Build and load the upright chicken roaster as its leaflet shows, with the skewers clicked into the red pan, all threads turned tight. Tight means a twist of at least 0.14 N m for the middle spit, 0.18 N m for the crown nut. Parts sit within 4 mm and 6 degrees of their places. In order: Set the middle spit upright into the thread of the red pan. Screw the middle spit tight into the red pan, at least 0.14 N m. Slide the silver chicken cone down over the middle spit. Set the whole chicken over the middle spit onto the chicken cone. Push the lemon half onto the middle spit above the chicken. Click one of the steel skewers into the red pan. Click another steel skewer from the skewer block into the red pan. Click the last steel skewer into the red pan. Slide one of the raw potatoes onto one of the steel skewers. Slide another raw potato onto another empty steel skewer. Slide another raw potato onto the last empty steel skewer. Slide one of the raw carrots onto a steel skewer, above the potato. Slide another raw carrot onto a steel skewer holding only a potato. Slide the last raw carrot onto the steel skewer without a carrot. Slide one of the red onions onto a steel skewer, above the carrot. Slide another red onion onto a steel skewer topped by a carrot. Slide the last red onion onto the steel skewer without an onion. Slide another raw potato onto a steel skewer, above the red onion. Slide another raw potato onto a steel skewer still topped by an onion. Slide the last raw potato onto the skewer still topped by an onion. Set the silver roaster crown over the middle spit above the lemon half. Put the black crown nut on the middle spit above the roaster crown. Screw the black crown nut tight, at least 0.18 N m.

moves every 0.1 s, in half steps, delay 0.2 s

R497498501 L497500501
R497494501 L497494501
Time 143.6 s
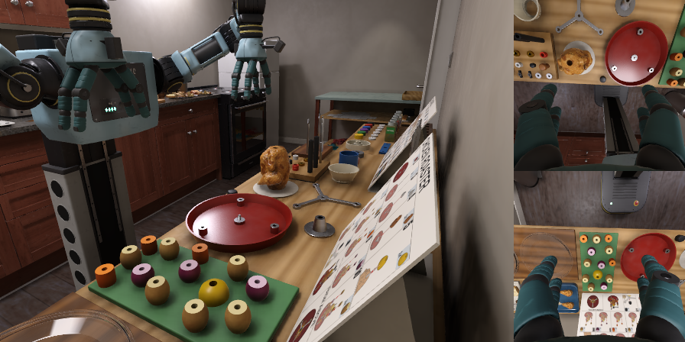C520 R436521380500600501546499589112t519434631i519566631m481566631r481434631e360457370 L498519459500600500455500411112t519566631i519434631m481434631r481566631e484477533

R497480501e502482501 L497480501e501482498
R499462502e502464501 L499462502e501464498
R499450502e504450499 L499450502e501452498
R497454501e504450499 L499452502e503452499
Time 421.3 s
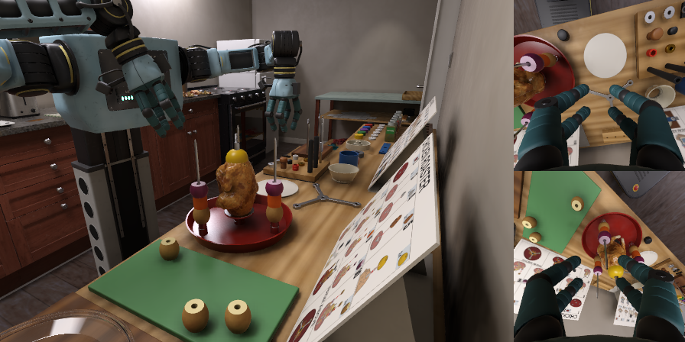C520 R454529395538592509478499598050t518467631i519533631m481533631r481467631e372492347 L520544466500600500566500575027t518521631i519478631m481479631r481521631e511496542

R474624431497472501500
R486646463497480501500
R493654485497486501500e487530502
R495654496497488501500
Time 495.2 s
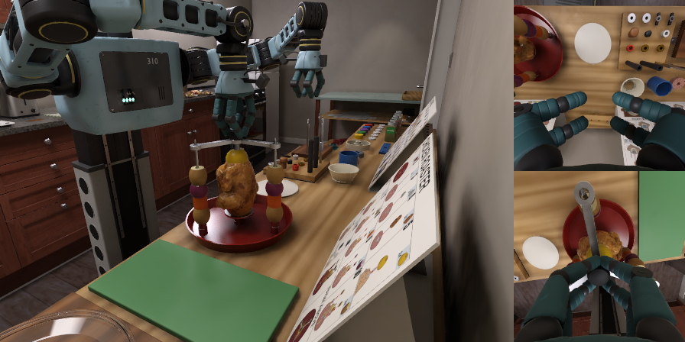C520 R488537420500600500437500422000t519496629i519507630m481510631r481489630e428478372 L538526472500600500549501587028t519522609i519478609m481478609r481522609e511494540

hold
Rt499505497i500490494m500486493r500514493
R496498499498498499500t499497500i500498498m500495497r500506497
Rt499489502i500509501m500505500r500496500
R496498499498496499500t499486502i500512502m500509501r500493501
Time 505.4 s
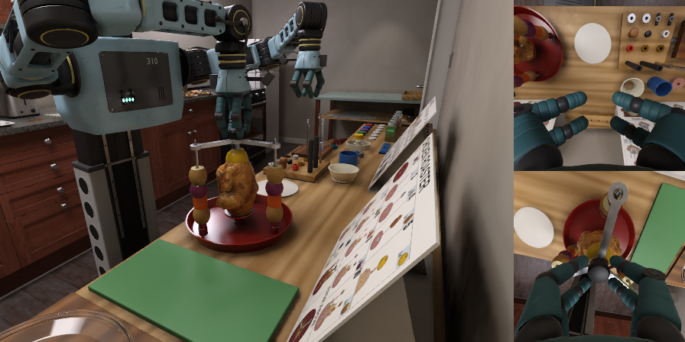C520 R488536420500600500493500400027t519479631i519521631m481521631r481480631e428481371 L538526472500600500549501587028t519522609i519478609m481478609r481522609e511494541

R496498499500354500500
R496500499500354500500
R498500499500354500500
R498500499498354499500e504516499
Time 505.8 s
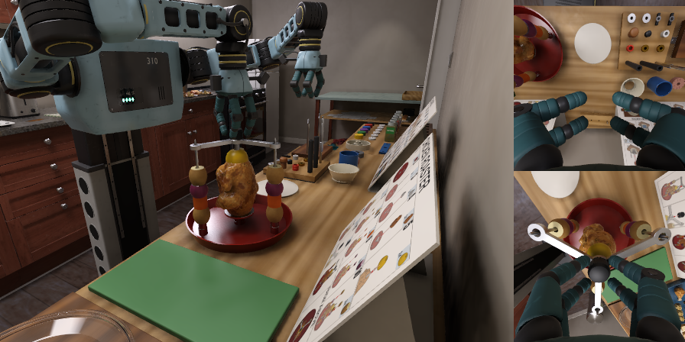C520 R488537420500600500571500430024t519480631i519520631m481520631r481480631e429485370 L538526472500600500549501587028t519522609i519478609m481478609r481522609e511494541

R497498501498354499500
R496498501500354500500
R496498501499354502500e506514502
R498498499499354502500
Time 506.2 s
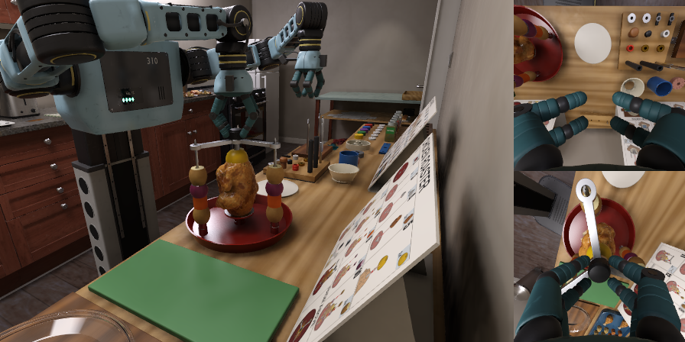C520 R488537420500600500600500509024t519480631i519520631m481520631r481480631e430488370 L538526472500600500549501587028t519522609i519478609m481478609r481522609e511494541

R496500499498354499500
R496500499500354500500e506512502
R496500499500354500500
R498500499499354502500
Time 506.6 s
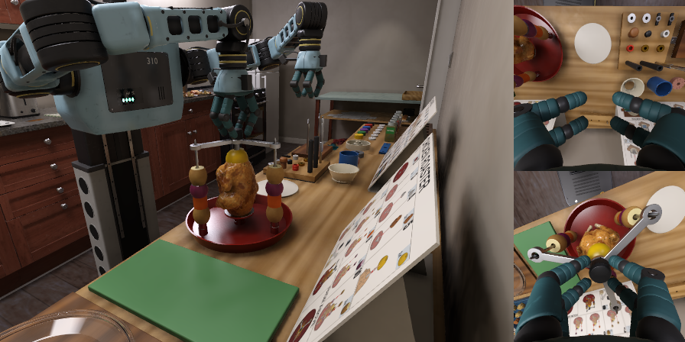C520 R488537420500600500558500582024t519480631i519520631m481520631r481480631e430490370 L538526472500600500549501587028t519522609i519478609m481478609r481522609e511494541

R497500501498354499500e502508501
R497498501498354499500
R496498501500358500500
R496498499500378500500
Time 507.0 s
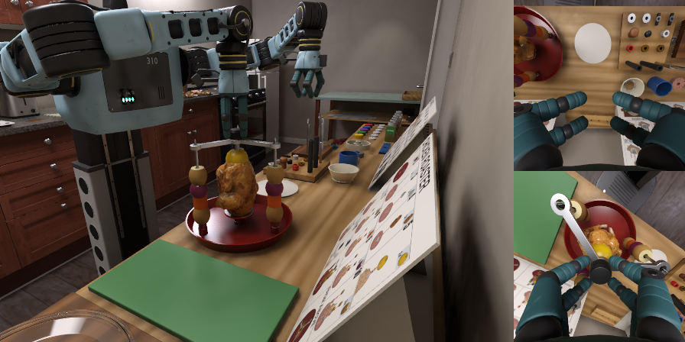C520 R488537420500600500475500597024t519480631i519520631m481520631r481480631e430492370 L538526472500600500549501587028t519522609i519478609m481478609r481522609e511494541

R496500499500404500500
R496500499500442500500
hold
hold
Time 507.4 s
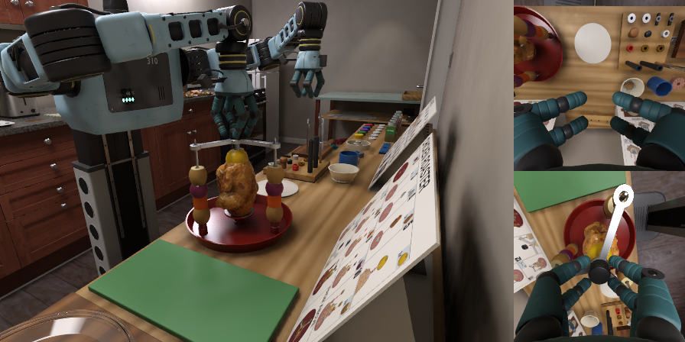C520 R488537420500600500419500559024t519480631i519520631m481520631r481480631e431494370 L538526472500600500549501587028t519522609i519478609m481478609r481522609e511494541

hold
hold
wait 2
R498500499
hold
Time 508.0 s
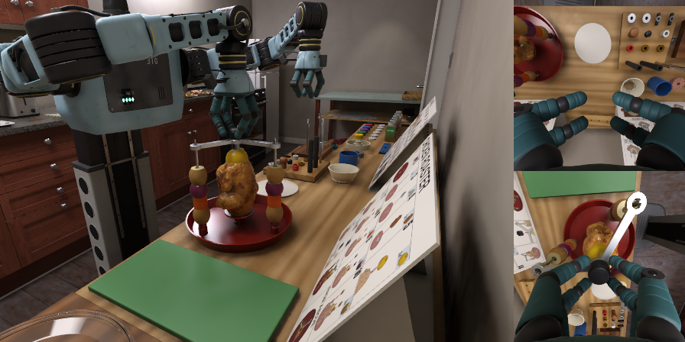C520 R488537420500600500415500553024t519480631i519520631m481520631r481480631e431494370 L538526472500600500549501587028t519522609i519478609m481478609r481522609e511494541

hold
R496500499
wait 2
Rt500504500i500496500m500496500r500504500
R498500499498502499500
Rt500504500m500496500r500504500
R498500499498504499500t500504500i500496500m500496500r500504500
Rt500504500m500501500r500504500
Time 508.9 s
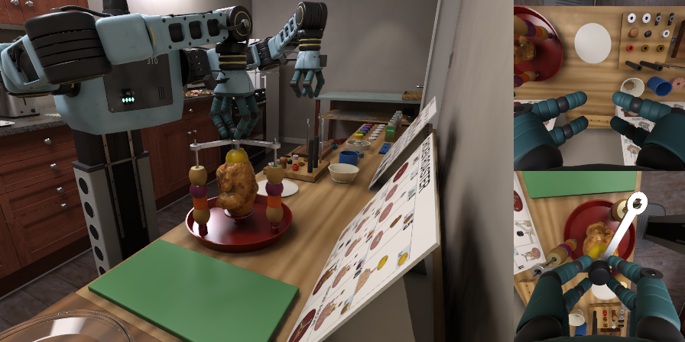C520 R488537420500600500416500554018t519484631i519517630m481517631r481483631e431494370 L538526472500600500549501587028t519522609i519478609m481478609r481522609e511494541

R496498499501504498500t500504500i500496500m500501500r500504500
Rt500504500i500496500r500504500
R496498499500508500500t500504500r500505500
R496500499500528500500t500504500i500496500r500505500e501492503
